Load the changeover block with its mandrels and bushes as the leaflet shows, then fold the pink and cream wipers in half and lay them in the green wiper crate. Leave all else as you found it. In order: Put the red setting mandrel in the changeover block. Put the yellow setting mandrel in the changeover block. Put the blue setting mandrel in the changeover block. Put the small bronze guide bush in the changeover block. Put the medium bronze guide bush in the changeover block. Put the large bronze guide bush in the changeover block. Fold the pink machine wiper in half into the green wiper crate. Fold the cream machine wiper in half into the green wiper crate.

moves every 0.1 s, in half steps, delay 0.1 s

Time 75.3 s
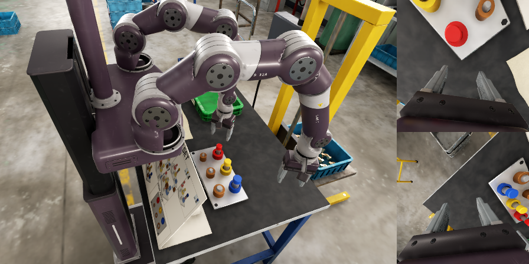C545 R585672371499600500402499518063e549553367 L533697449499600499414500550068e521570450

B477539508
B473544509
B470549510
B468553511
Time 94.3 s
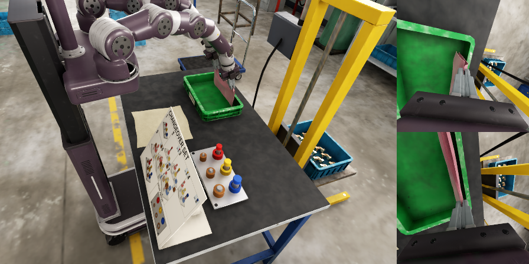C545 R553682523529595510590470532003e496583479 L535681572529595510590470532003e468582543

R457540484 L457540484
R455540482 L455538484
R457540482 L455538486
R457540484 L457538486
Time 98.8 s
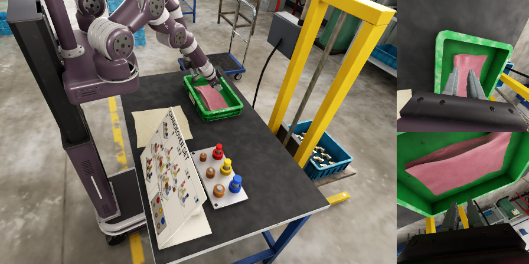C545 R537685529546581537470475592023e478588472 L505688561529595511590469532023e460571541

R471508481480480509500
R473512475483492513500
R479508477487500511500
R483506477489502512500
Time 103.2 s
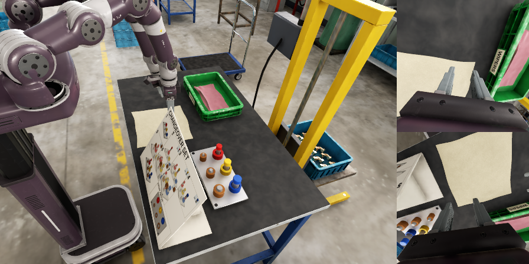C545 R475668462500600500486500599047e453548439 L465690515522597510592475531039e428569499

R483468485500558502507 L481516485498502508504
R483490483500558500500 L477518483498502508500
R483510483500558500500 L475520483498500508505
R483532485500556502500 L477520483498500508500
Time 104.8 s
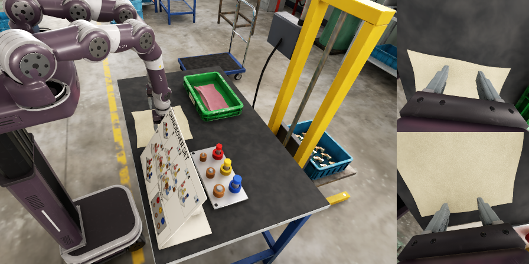C545 R467704456500600499596501527065e454579441 L453704507500600500596500527065e431581497

hold
R500500498 L498502498
R502516494500498498500 L496516492500498500500
R504532490500496498500 L497530488
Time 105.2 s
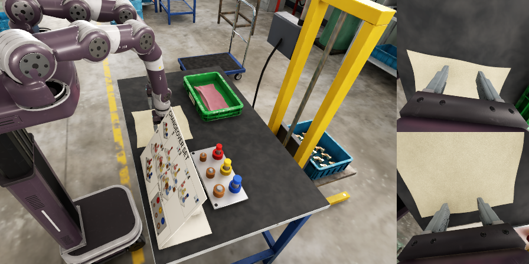C545 R467705456499600500596501527065e454579440 L453704507500600500596500527065e431581497

R502538492 L498536492502498500500
R500536496 L498534496
R500524498 L496524496500500500500
R500512498 L498512498
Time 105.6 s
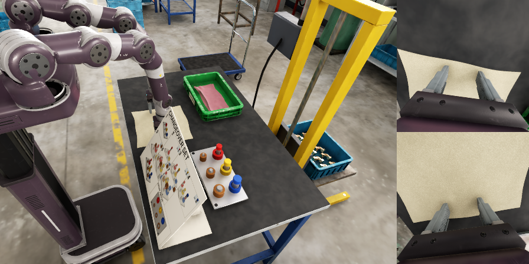C545 R468713454500600500596500528065e453588439 L453712506500600500596500528065e430589496

R500502500500500500500 L498498500
hold
hold
hold
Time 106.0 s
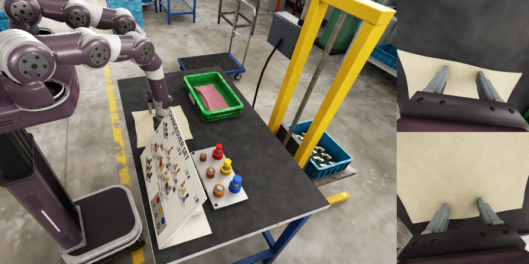C545 R468713455500600499596501528065e454588439 L453712506499600500596501528065e429589496

hold
R498500498
R498504498 L500502498
R498508498 L500504498
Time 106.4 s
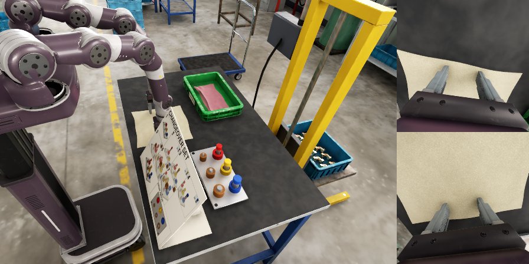C545 R468713455500600500596500528065e454588439 L453712506499600500596501528065e429589496

R498510498 L500506500
hold
L500508498
R498510498500500500493 L500508498500500500493
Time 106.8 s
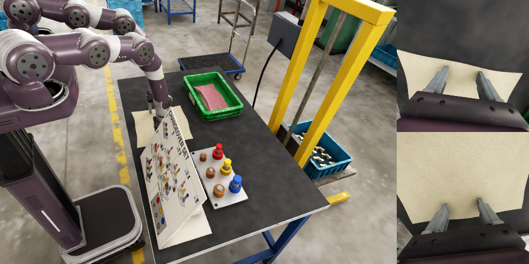C545 R468713455499600500596501528065e453589439 L453712506499600500596501528065e429590496

hold
R498508498500500498493 L500508498500500500493
hold
R500508498500500500493 L498508498500500498493
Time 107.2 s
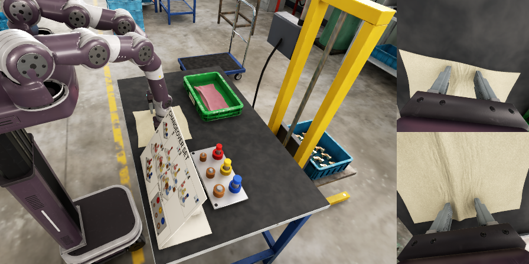C545 R468713455500600499596500528053e453588439 L453712506499600501596501528054e429590495

hold
R500508500502500498493 L498508500500500500493
hold
R500508498500500500493 L500508500500500498493
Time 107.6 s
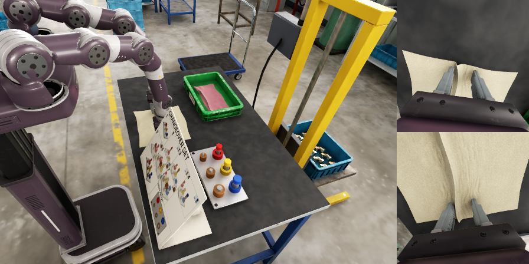C545 R468713455500600500596500528040e453588439 L453712506499600501596501528041e429590495

hold
R502510500500500498493 L500508500500500500493
hold
R502508498500500500493 L500508498500500500493
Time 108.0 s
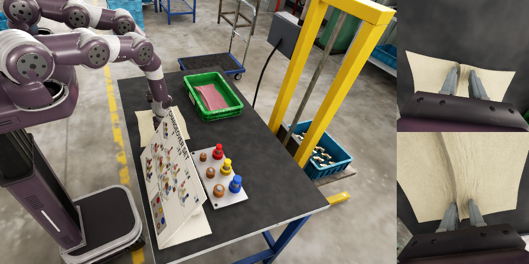C545 R468713455500600499596500528028e453589439 L453712506499600501596501528029e429590495

hold
R500508500502500498493 L500510498500500500493
hold
R500510498500500500494 L496508498500500500493
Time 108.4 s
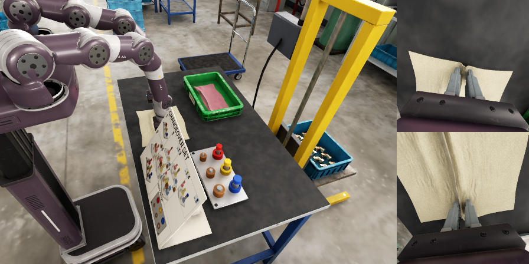C545 R468713455500600500596500528016e453588439 L453712506499600501596501529017e429590495

hold
R502508498500500500496 L496510498500502500496
hold
R500508498500500500497 L496508498500500500497
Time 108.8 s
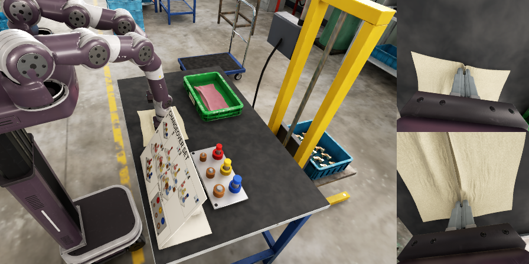C545 R468713455499600499596501529004e453589439 L453712506500600501596500528004e429590495

hold
hold
hold
R500492498 L496492498
R500472496 L496472498
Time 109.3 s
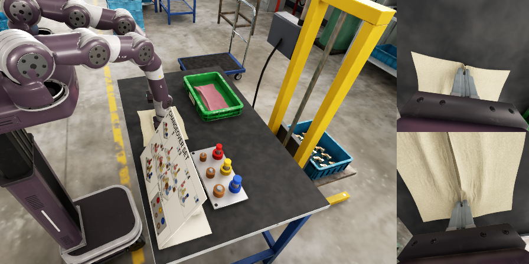C545 R468713455499600499596501529003e453589439 L453712506500600501596500528003e429590495

R498448496 L500448500
R494434496 L498432500
R494428496 L496426498
R496426496 L496426500
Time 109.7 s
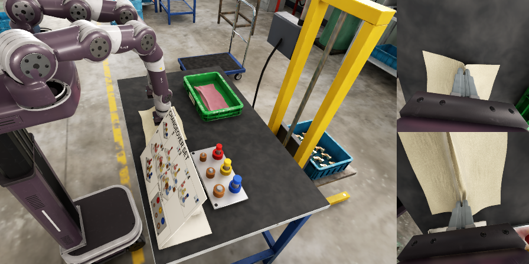C545 R468703455500600500596500529003e455577440 L453702506500600501596500528003e431579496

R498426496 L498426500
R498424496 L500422500
R498416496 L500414500
R498410496 L498408500
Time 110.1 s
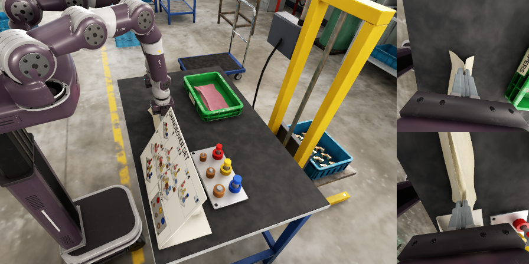C545 R468687455500600500596500529003e455561440 L453686506500600501596499528003e432562496

R496416496 L496414500
R496428494 L496426500
R498448496 L498446500
R500466496 L500464500
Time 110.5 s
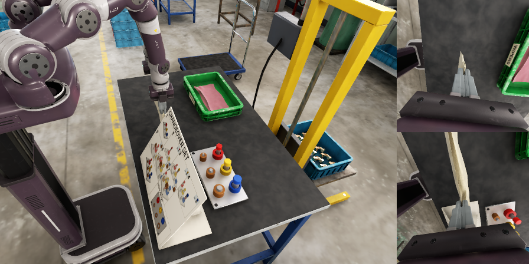C545 R468670455500600500596500529003e452544437 L453670506500600501596499528003e429546495

R500482498 L500480502
hold
hold
R498500496 L498498500500500500500
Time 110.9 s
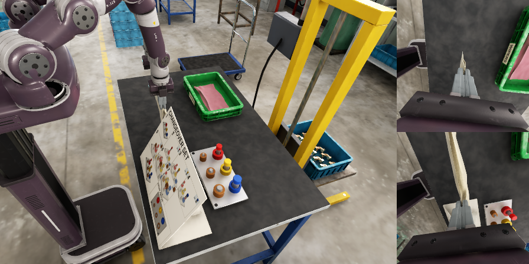C545 R468664455499600500596501529003e451540436 L453663506500600500596500528003e427542495

hold
hold
hold
hold
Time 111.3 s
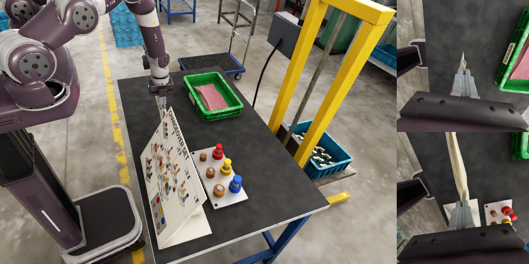C545 R468664455499600500596501529003e451540436 L453663506500600500596500528003e427542495

hold
hold
B502500500
B509502500
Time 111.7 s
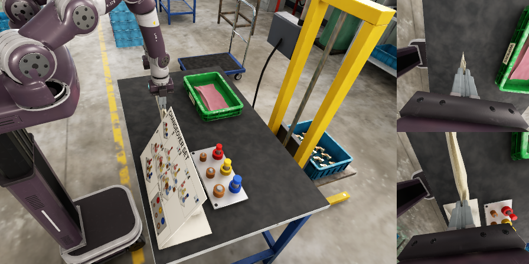C545 R468664455499600500596501529003e451540436 L453663506500600500596500528003e427542495

B519504500
R504502500 B530506500
B539508500
B546510499
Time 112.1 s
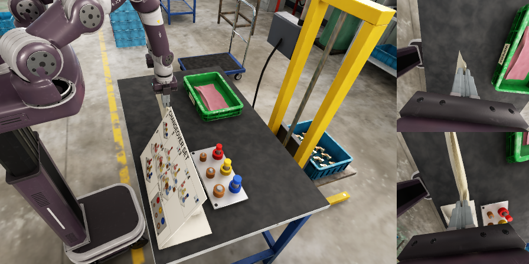C545 R473663459500600500596500529003e457540441 L459663510500600500596500528003e434542500

B551511499
B554511500
B554511500
B552511500
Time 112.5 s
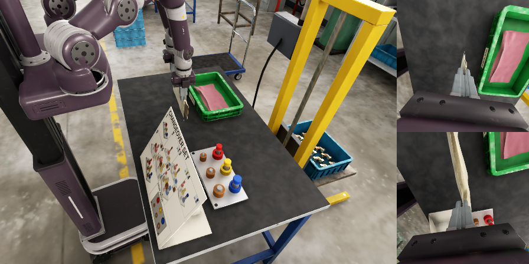C545 R492664474499600500596501528003e475540455 L478664525500600500596500528003e451542514

B548510500
B542509500
B534507499
B524505499
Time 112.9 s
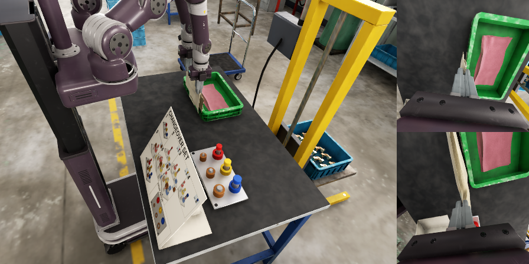C545 R509664487499600500596501528003e492540469 L495664539500600500596500528003e468542527

B514503500
hold
hold
hold
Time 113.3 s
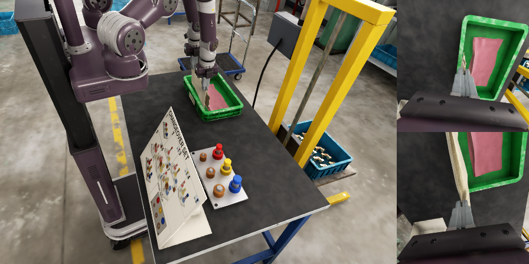C545 R515664492499600500596501528003e497539473 L500664543500600500596500528003e474541532

hold
hold
hold
hold
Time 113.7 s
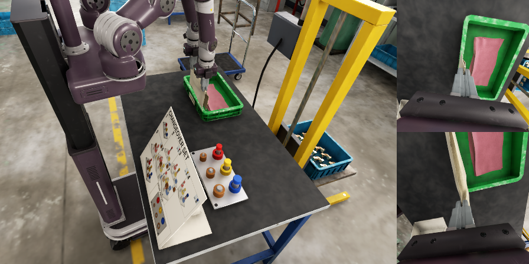C545 R514664491500600500596500528003e498540473 L500663542500600500596500528003e474542532

hold
hold
hold
R500498498500500500500 L500498498500500500500
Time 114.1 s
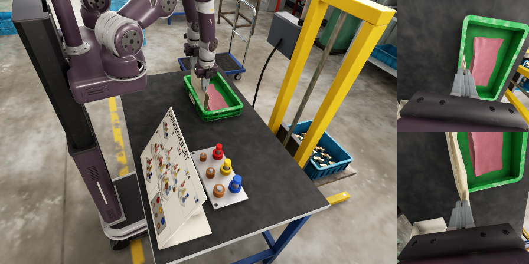C545 R514664491499600500596501528003e498540473 L500663542500600500596500528003e474542532

hold
R500500498 L498498500
R498500498
hold
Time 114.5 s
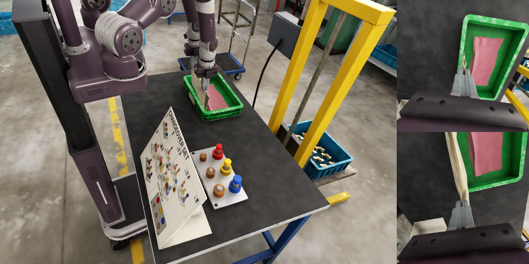C545 R514664491499600500596501528003e498540473 L500663542500600500596500528003e474542532

L498498500
hold
R506498502500500498500 L504498504502500498500
R519498515504500496500 L517496515502500496500
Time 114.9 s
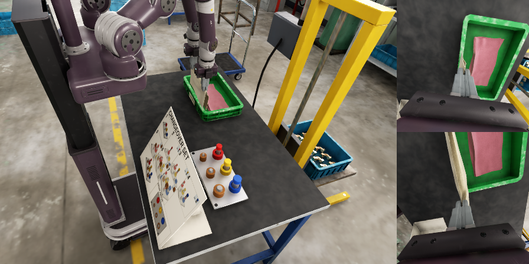C545 R514664491499600500596501528003e498540473 L500663542500600500596500528003e474542532

R537498528506498492500 L533496527504498492500
R556496543511498488500 L548496542507496486500
R570496553515498485500 L562496553509498482500
R575496559515498483500 L570494557509498482500
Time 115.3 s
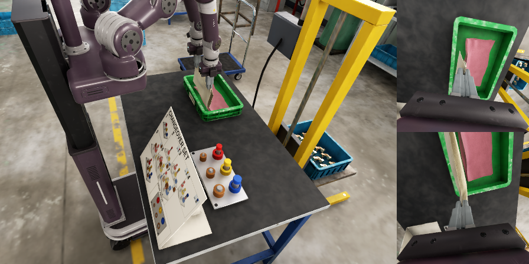C545 R520664496503600504596496529003e499542473 L506663547504600502596496529003e474544534

R577494562515496483500 L569494559509496480500
R579494562517496483500 L569492559511496480500
R577494560511498482500 L570492557511496480500
R572494551499500480500 L564492553509496482500
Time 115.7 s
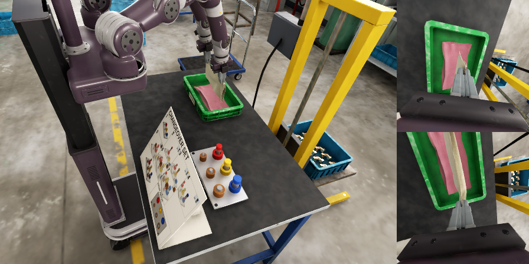C545 R539663511515597516593480530003e502548473 L523663561518598509593480530003e474550537

R562494541491500480500 L552494544505498486500
R547494528491502484500 L539494530498500490500
R529496515492502490500 L523494517496500492500
R514496505 L508496506
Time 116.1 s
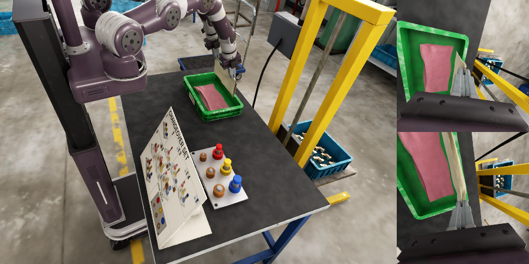C545 R552663521527596512590471531003e501558477 L535662571527596511590471531003e474558541

L500496500
hold
hold
hold
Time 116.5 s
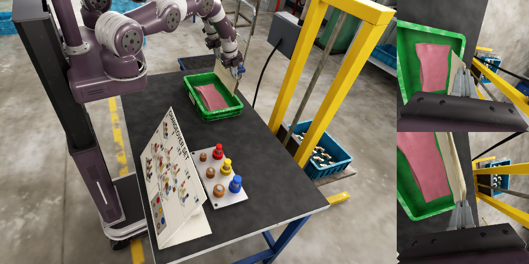C545 R554662522529595511590469532003e501560477 L536662572529595510590469532003e474560541

L498498500
hold
hold
hold
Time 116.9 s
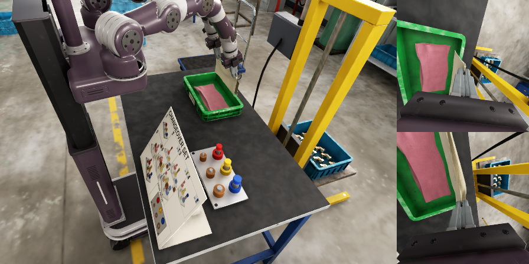C545 R554663522529595511590469532003e501560477 L537662572529595510590469532003e474560541

hold
hold
hold
hold
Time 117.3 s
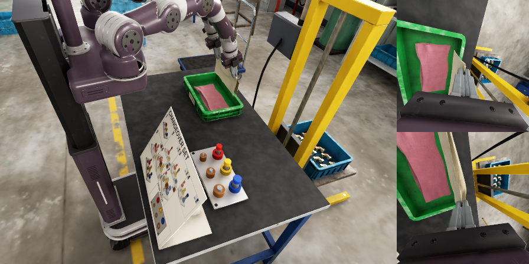C545 R554662522529595511590469532003e501560477 L537662572529595510590469532003e474560541

hold
hold
hold
hold
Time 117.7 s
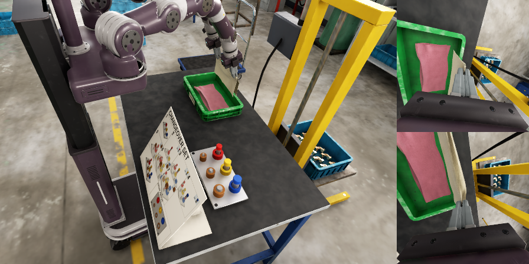C545 R554663522529595511590469532003e501560477 L537662572529595510590469532003e474560541

hold
hold
hold
hold
hold
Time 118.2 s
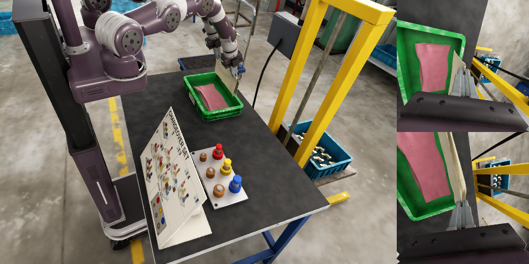C545 R554663522529595511590469532003e501560477 L537662572529595510590469532003e474560541

R498520496498500498500 L496518500
R500544498 L496542500
R500558498 L494558500
R500564498 L494562502502498500500
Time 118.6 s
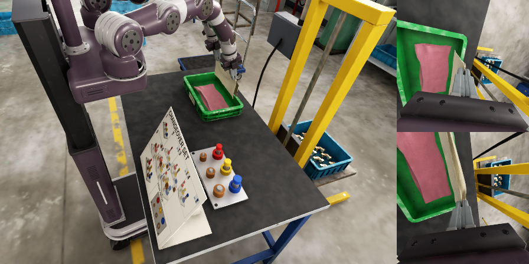C545 R554666522529595511590469532003e501565478 L536665572529595510590469532003e475564542

R494566496 L488564499
R486564491498500498500 L482560495
R475554487 L470550491
R463544482 L461542486
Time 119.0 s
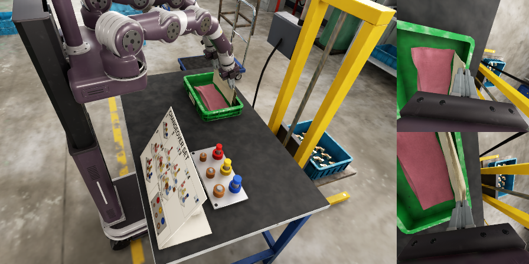C545 R553681522529595510590469532003e500579478 L535681572529595510590470532003e474576542

R457542480 L455540484
R457542480500500500500 L455540484
R457540480 L455538484
R457540480 L455538484
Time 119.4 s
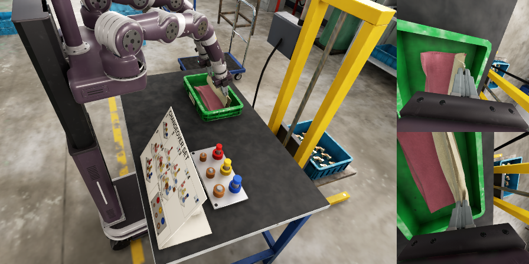C545 R544691519529595510589469532003e498582479 L526690569529595511589469532003e474579542

R457542480 L457538484
R457540480 L457538484
R457540482 L453538484
R457540482 L453536484
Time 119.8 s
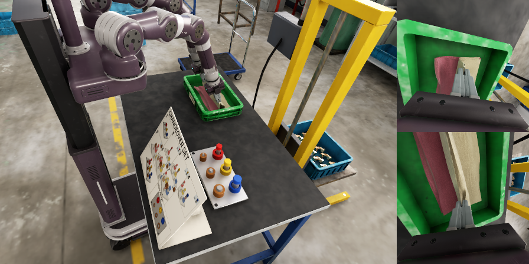C545 R535700516529595510589469532003e495586480 L517699566529595511590470532003e472583542

R463534482 L459532484
R469526485 L467524486
R480514489 L480514491
R494504494 L492502498
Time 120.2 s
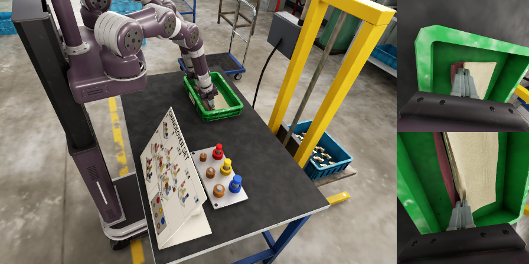C545 R527708513529595510589469533003e490592479 L509707563529595511590469532003e465590540

hold
hold
R498500496500500498520 L498498498500500500520
hold
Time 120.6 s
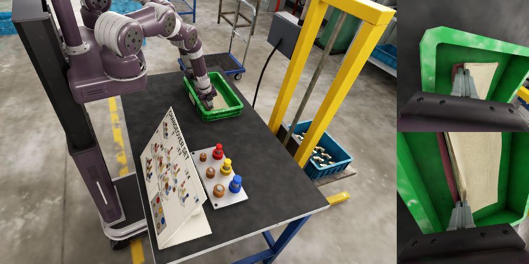C545 R527708513529595510589469532003e489592478 L508707563529595511590469532003e464590539

hold
hold
R496494496 L496494496
R486478493 L484478493
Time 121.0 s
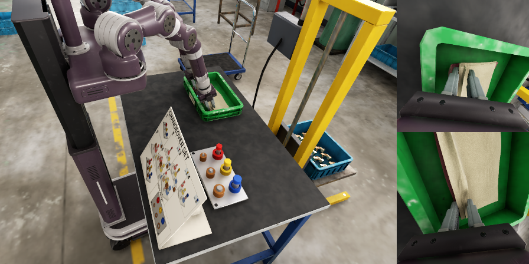C545 R527709512530595510589469533023e489593478 L508707563529595511590470532023e464590540

R474460489502500502500 L474460489
R478448491506498506500 L478448491504498502500
R486444495507498512500 L488446495508498506500
R492446498507498514500 L494448498504500510500
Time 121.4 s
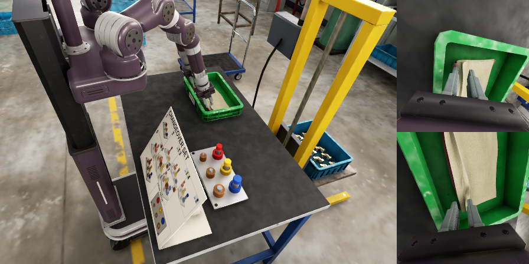C545 R523701511528595512590470532023e487585476 L505700562528595512589469532023e462583538

R494450498507498514500 L496450496497500512500
R492450498505498514500 L492450494493500512500
R488450495503498512528 L486452491494500510529
R482458489500498508500 L480462489496500508500
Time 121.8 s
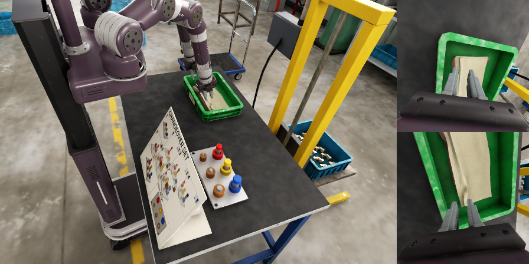C545 R522691512519597517592476532023e494570479 L504690562522597513591475533023e470568542

R477468485496500508500 L475470487496500508500
R475472483494500508500 L473472485496500508500
R475474483494500508500e486478489 L473474485496500508500
R477474487494500508500e485480487 L473476487496500510500
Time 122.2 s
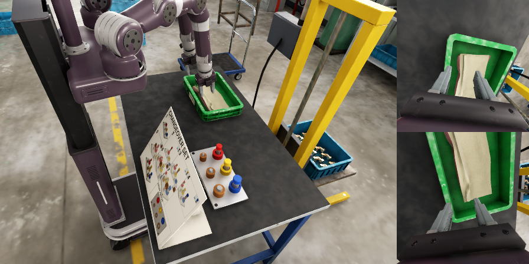C545 R519682510513598515593482533051e496559481 L500681560516598509593482533052e472558543

R475472487494500508530 L473474485498500510529
R459458478490500510500 L459460476495500514500
R440446463483500513529e472446495 L437448467491500520524e484446491
R441448465483500511500e470452491 L441450469491500520500e480452489
